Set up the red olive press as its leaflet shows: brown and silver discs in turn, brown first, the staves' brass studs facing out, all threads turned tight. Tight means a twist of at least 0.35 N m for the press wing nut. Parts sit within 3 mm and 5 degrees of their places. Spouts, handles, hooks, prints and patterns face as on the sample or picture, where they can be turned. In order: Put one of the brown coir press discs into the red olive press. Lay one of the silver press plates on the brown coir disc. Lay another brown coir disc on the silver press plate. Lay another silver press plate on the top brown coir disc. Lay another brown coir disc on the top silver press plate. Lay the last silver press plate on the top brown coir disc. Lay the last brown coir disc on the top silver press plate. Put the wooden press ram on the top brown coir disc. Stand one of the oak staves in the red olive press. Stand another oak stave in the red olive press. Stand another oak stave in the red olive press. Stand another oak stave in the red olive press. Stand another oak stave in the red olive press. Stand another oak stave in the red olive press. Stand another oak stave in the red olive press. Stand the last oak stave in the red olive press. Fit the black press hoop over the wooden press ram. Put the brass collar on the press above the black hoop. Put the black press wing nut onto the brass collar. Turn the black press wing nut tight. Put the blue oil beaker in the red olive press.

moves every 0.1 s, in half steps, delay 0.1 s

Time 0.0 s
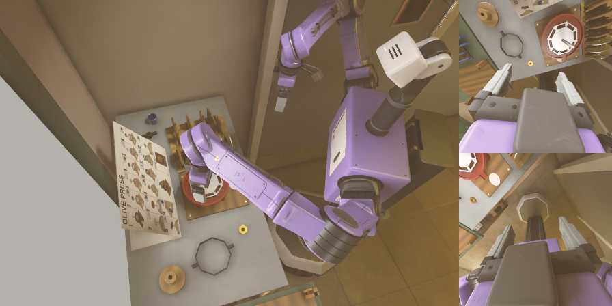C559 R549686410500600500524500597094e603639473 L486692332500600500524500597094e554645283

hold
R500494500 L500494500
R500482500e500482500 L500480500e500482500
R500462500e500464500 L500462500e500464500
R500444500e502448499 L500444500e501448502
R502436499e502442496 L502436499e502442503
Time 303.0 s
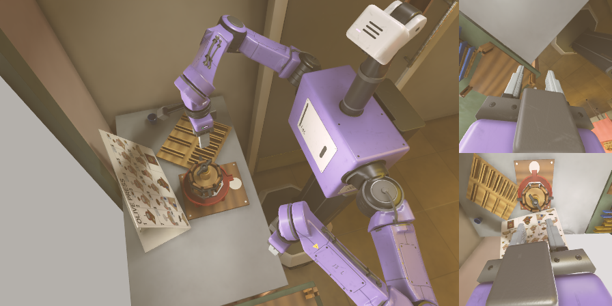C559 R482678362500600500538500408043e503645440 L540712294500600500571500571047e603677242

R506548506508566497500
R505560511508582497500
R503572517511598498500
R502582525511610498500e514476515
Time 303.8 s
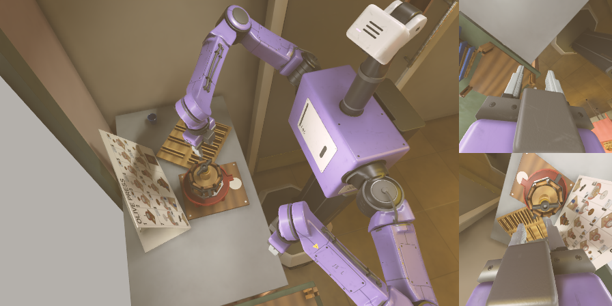C559 R483702369507599507434510426043e506640444 L540712294500600500571500571047e603677242

R482600573511656507500e521474522
R479598582511658510500
R478592589509660511500
R478586597509658511500
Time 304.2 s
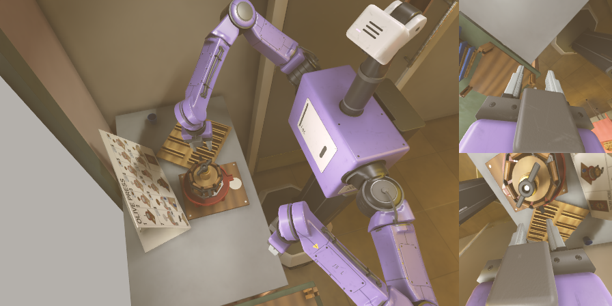C559 R480719381509599507401509507043e510635447 L540712294500600500571500571047e603677242

R480578600506654510500
R482570599505648508500e525480524
R485562597503640508500e523482526
R488552593503630508500e522484524
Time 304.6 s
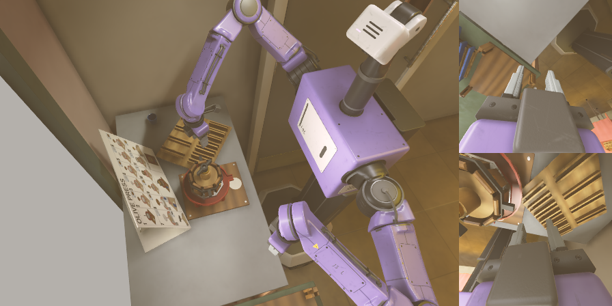C559 R476732398508600502443502582043e514631451 L540712294500600500571500571047e603677242

R491544586501618509500e523484521
R494536577500604507500e521486518
R497528566499588506500e517488515
R498522553498570504500e515490512
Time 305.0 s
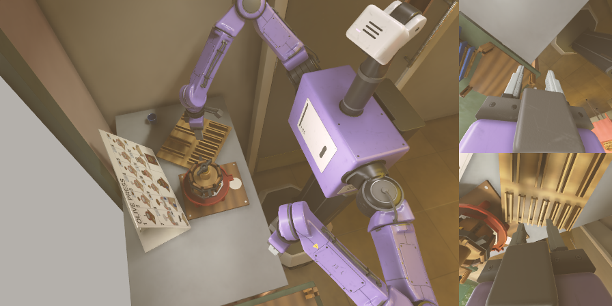C559 R475740412504600498508501600043e518629455 L540712294500600500571500571047e603677242

R500516540498552504500e511492510
R500510526499534503500e508496505
R501504513501518502500
hold
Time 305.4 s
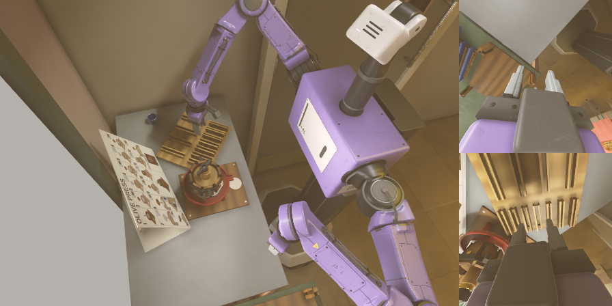C559 R475743419501600496538503593043e520628457 L540712294500600500571500571047e603677242

hold
R500500500500500500500
hold
hold
R498512501500500500483
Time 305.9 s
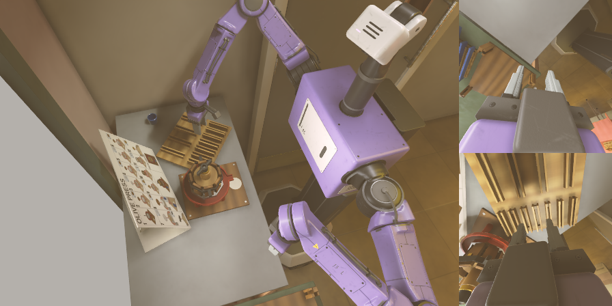C559 R475743419501600497539503592043e520627457 L540712294500600500571500571047e603677242

R500528500
R498556501
R500574500
R498574501
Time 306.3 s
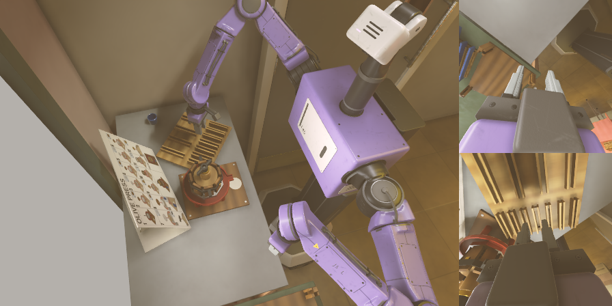C559 R475747419501600497539502592026e518629456 L540712294500600500571500571047e603677242

R498558501
R500532500e482520495
hold
hold
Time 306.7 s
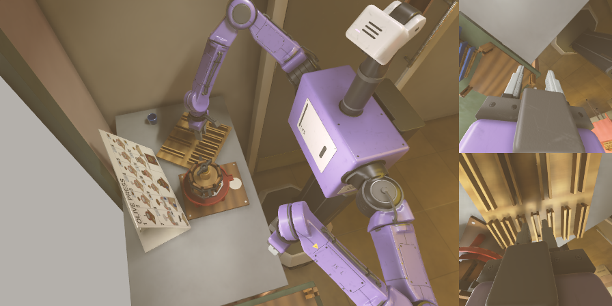C559 R475758419501600497539502592026e512634452 L540712294500600500571500571047e603677242

hold
hold
hold
R500512500
R502524499
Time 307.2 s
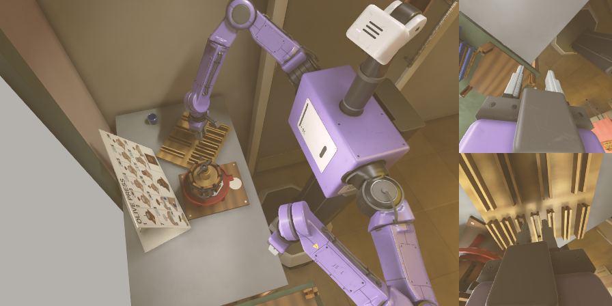C559 R475758419501600497539503592026e512635453 L540712294500600500571500571047e603677242

R502536499
R501538497 L500500500
R499538498
R502534499
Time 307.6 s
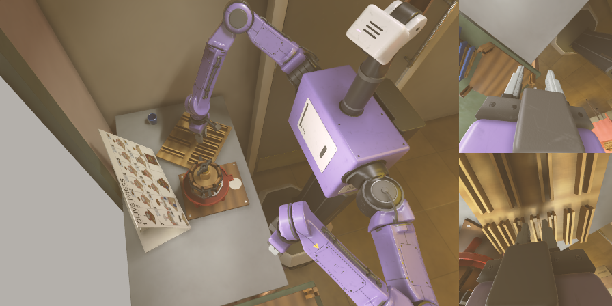C559 R475763419501600497539502592026e509637451 L540712294500600500571500571047e603677242

R500530500
R500526500
hold
R502508499
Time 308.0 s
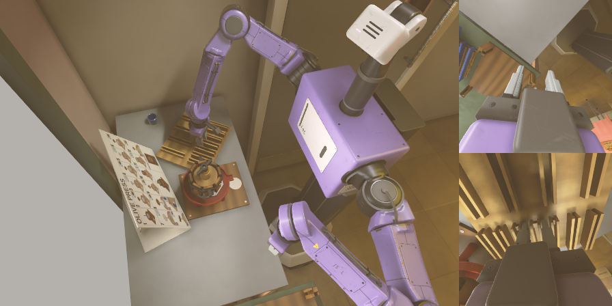C559 R475768419501600497539502592026e507641449 L540712294500600500571500571047e603677242

hold
R503500501500498500474
hold
R500500500
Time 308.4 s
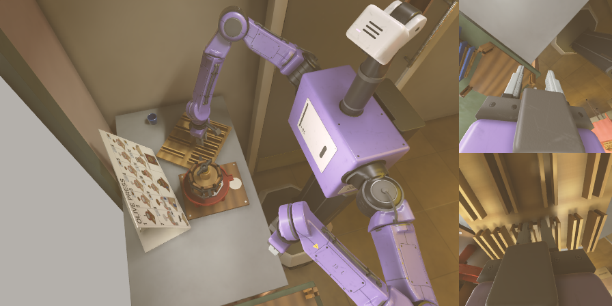C559 R475769419501600497539502592020e506641448 L540712294500600500571500571047e603677242

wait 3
R500494500501500502500
R501488502503500501500
R501482502504500502500
R503478501507500503500
hold
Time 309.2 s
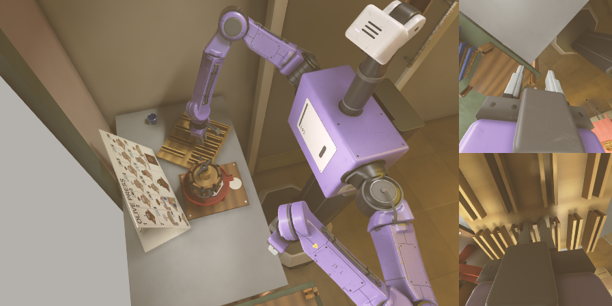C559 R475769419501600498539501592020e507641448 L540712294500600500571500571047e603677242

R502488499
R500490500
hold
hold
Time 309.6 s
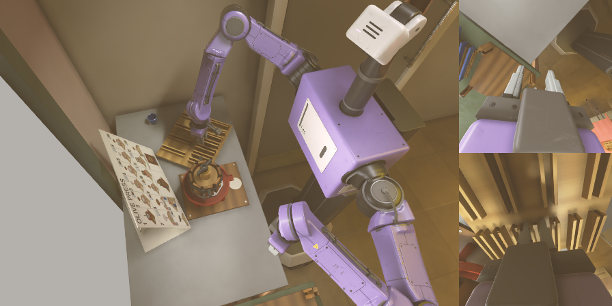C559 R476767419501600500539500592020e507639446 L540712294500600500571500571047e603677242

hold
hold
hold
R501492497
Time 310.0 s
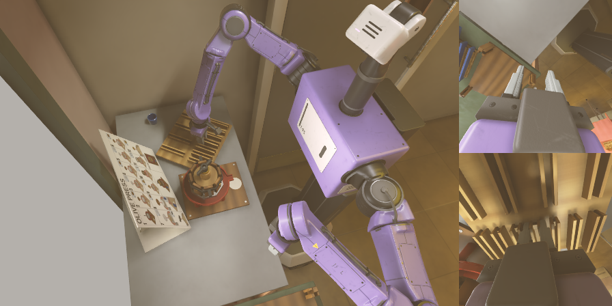C559 R475767419501600500539500592020e507639446 L540712294500600500571500571047e603677242

hold
hold
hold
R501494502499504503500
R502494503500510504500e503498501
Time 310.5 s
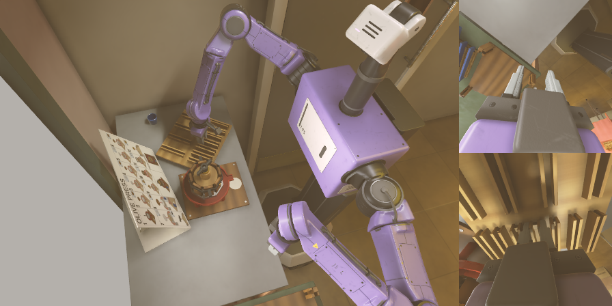C559 R475766419501600500539500592020e508638446 L540712294500600500571500571047e603677242

R503496505501516502500
R505496504501520502500
R505496504500522500500
R504494502501526502500
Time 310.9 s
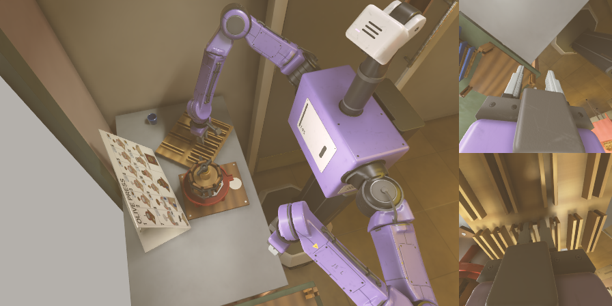C559 R476766420500600500546500589020e508638446 L540712294500600500571500571047e603677242

R506494501501530502500
R507494500501532502500
R509494499501534502500
R506494498501534502500
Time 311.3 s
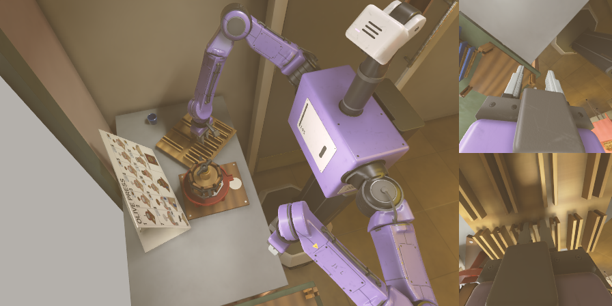C559 R477766420500600500560500580020e508637444 L540712294500600500571500571047e603677242

R507494496501534502500
R507496496501534502500
R505496492500534500500
R499494491500534500500
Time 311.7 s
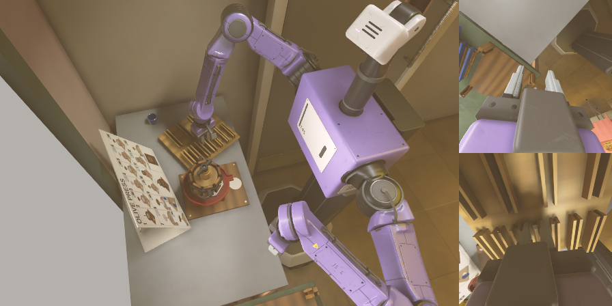C559 R478766419500600500575500566020e509636440 L540712294500600500571500571047e603677242

R495494489500532500500
R495494489501530502500
R495496489501528502500
R495494489501526502500
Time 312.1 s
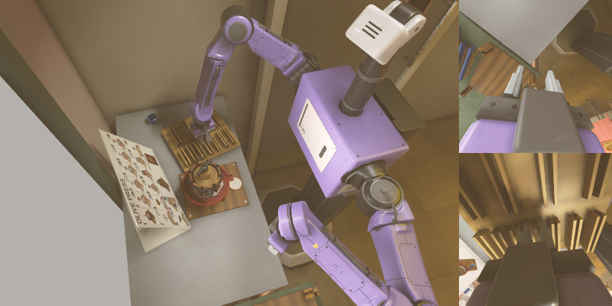C559 R477766418500600499587500549020e508635437 L540712294500600500571500571047e603677242

R495494489501522502500
R496494490501518502500
R499500491503514501500
R500506493503510501500
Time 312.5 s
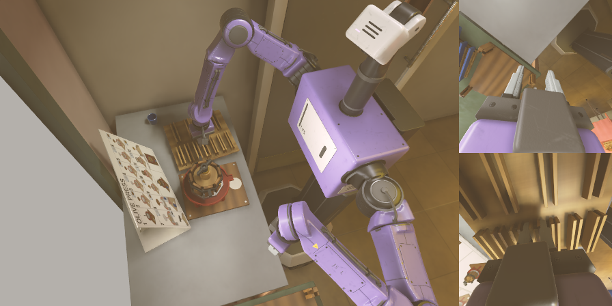C559 R476766416500600500593501536020e508635433 L540712294500600500571500571047e603677242

R501512494
R501514497500502500500
R500514500
R501510502
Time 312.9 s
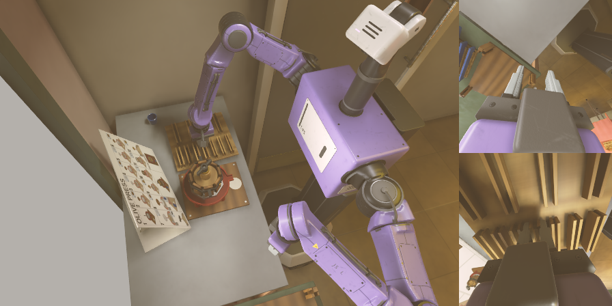C559 R476769415500600500595500532020e507637431 L540712294500600500571500571047e603677242

R500506500
hold
R502498499
hold
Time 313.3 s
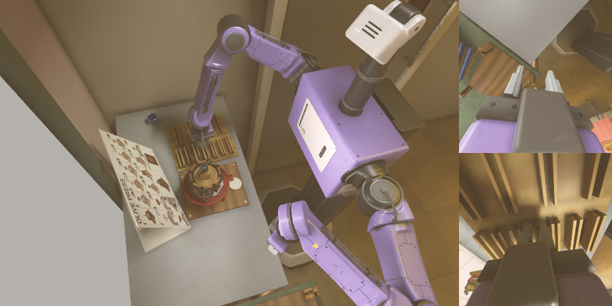C559 R476771415500600500595500532020e506639431 L540712294500600500571500571047e603677242

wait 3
R501496502
hold
hold
R501500502500500500510
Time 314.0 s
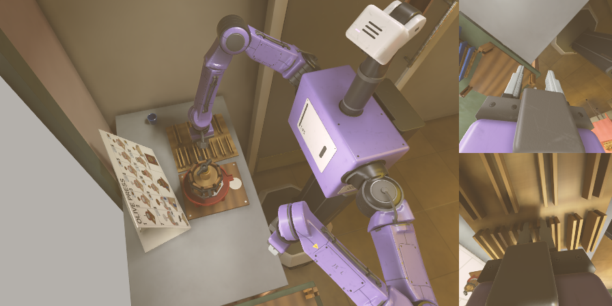C559 R476771415500600500595500532020e506639431 L540712294500600500571500571047e603677242

R501500502500500500506
hold
R500502500
hold
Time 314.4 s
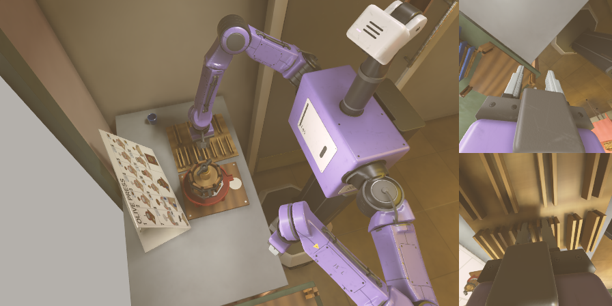C559 R476771415500600500595500532026e506639431 L540712294500600500571500571047e603677242

hold
hold
R500480500
R498462501
R484442508502496503500e524460520
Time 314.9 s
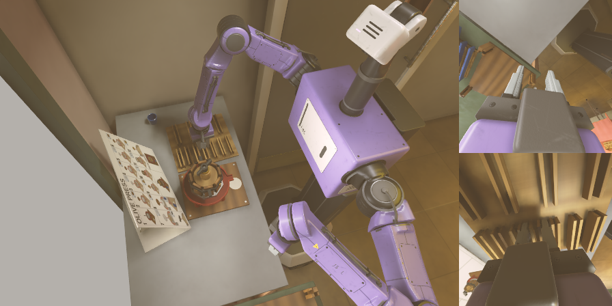C559 R476770415500600500595500532026e507637431 L540712294500600500571500571047e603677242

R466438514504488507500e524462520
R433444526510476512500e517476515
R408458534513468518500
R389474542517462520500
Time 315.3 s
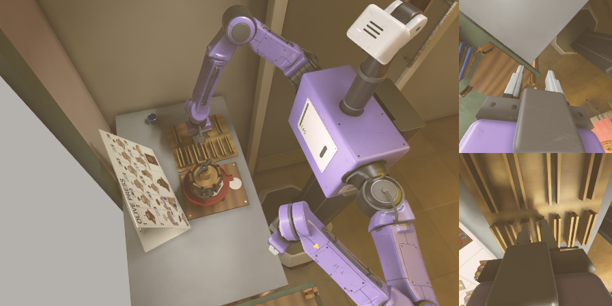C559 R471761417497600502593503537026e510633434 L540712294500600500571500571047e604676242

R383484543517460520500
R382490542518460522500
R382492542517460523540
R384494541517460523500
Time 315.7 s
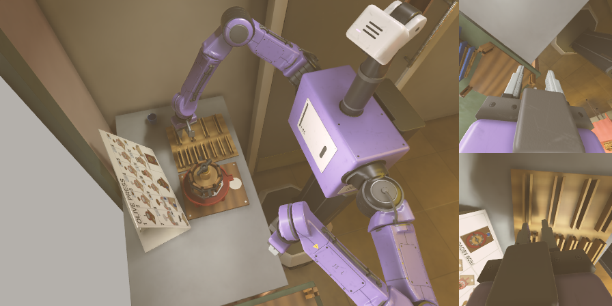C559 R452757424484598509581508558026e508635434 L540712294500600500571500571047e604677242

R385496542517460523500e476542518
R386496541517460523500e477544519
R389498542517460523500
R394498541517460523500
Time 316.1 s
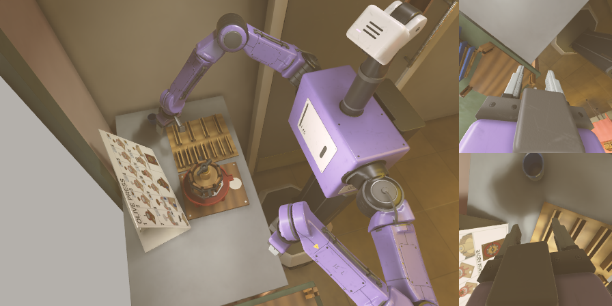C559 R433756431470594513565510576066e504642437 L540712294500600500571500571047e604677242

R399498543517460523500
R408496542517460523500
R418496542517460523500
R436496545517460523500
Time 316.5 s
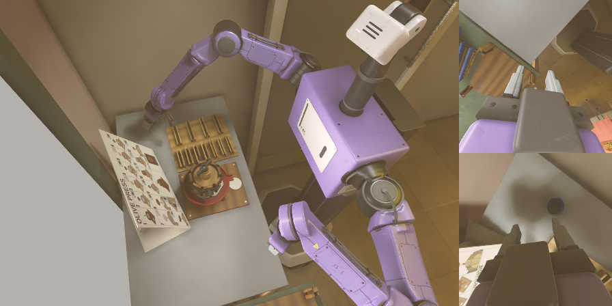C559 R416756438455588513544509589066e501650440 L540712294500600500571500571047e604677242

R458498550517460523500
R498504553516460521500
R533510555513464518500
R539516544509474514500
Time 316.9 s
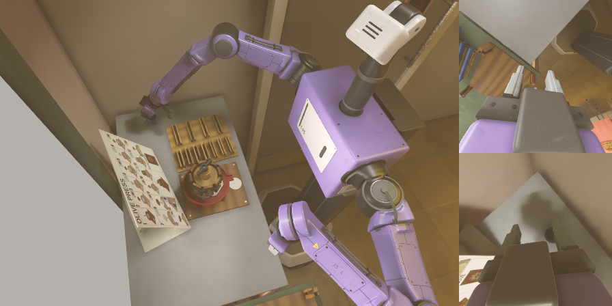C559 R408756446442581510521504598066e500653442 L540712294500600500571500571047e603677242

R530520528505486508500e494518409
R512518511503494505500e494524445
Re495518470
hold
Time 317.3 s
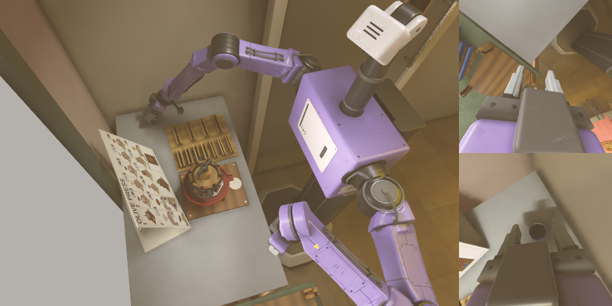C559 R413759452436577506509500600066e500654428 L540712294500600500571500571047e603677242

hold
hold
hold
R500514500
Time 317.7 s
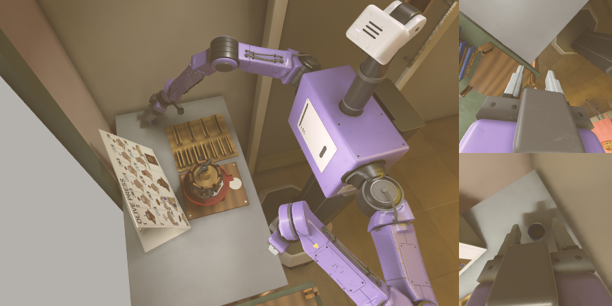C559 R413759452436576506509500600066e499654427 L540712294500600500571500571047e603677242

R500528500
R502544499
R502552499
R501550497
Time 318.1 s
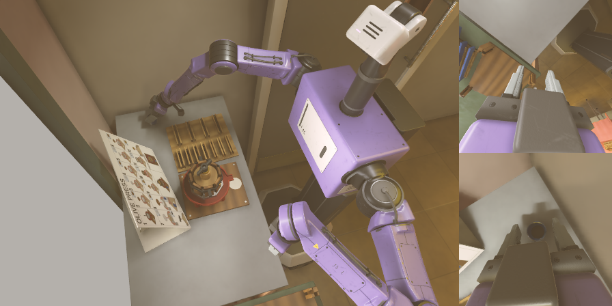C559 R413763452436577506509500600066e499658426 L540712294500600500571500571047e603677242

R502542499
R500526500
hold
hold
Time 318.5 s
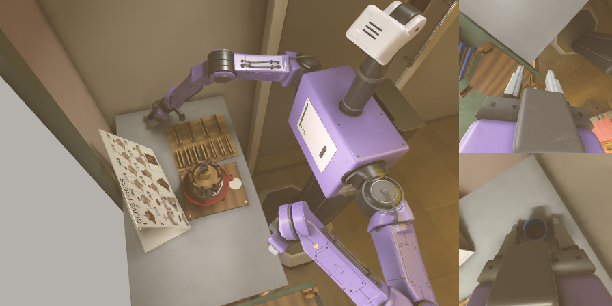C559 R413771452436577506509500600066e497664425 L540712294500600500571500571047e603677242

R500500500500500500497
hold
R500500500500500500497
hold
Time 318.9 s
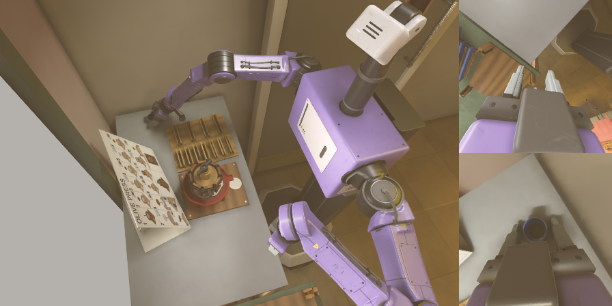C559 R413771452436577506509500600063e497665425 L540712294500600500571500571047e603677242

R500500500498500501497
hold
R502500499500500500497
hold
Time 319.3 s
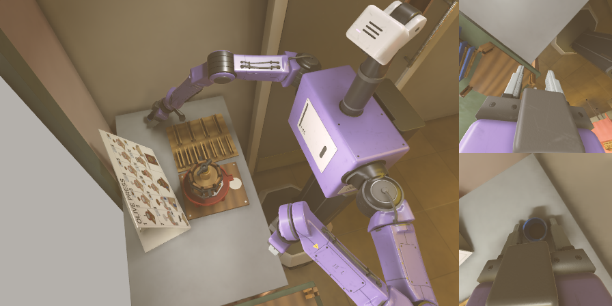C559 R413771452436576505509500600057e497665425 L540712294500600500571500571047e603677242

R500500500500500500497
hold
R500498500500500500497
hold
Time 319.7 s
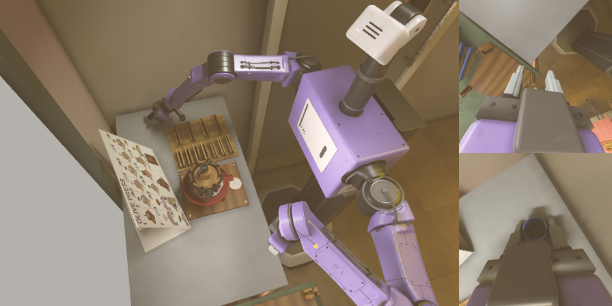C559 R413771452436576505509500600051e497665425 L540712294500600500571500571047e603677242

R500498500500500500497
R500500500
R500500500500500500497
hold
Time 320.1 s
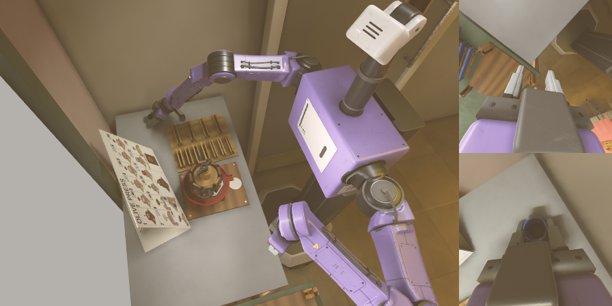C559 R413771452436576506509500600045e497665425 L540712294500600500571500571047e603677242

R500500500500500500497
hold
R500500500500500500497
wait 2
Re498496515
Re497488537
Re498482560
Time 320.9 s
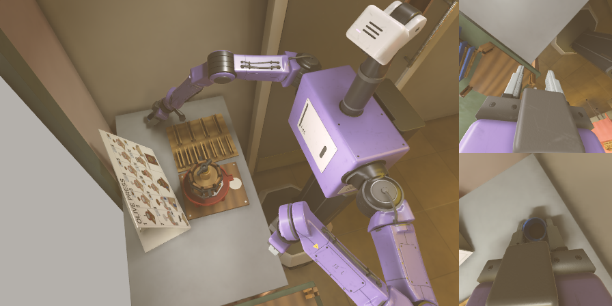C559 R413771452436576506509500600043e497665425 L540712294500600500571500571047e603677242

Re500482564
Re502486563
Re504490554
R500500500e504494552
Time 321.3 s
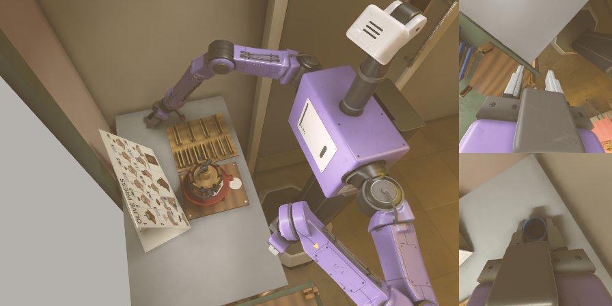C559 R413771452436576506509500600043e497662434 L540712294500600500571500571047e604677242

Re503498543
Re504500540
Re505500537
Re505502537
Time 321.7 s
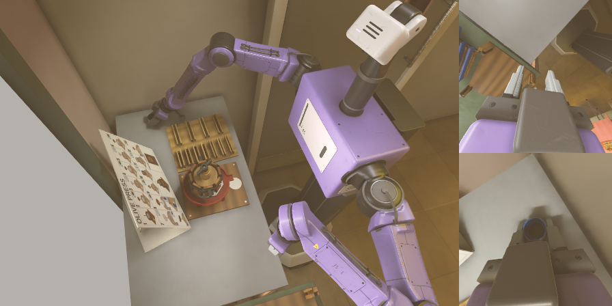C559 R413771452436576506509500600043e498661442 L540712294500600500571500571047e604677242

Re505502535
Re505504535
Re506506536
Re508506540
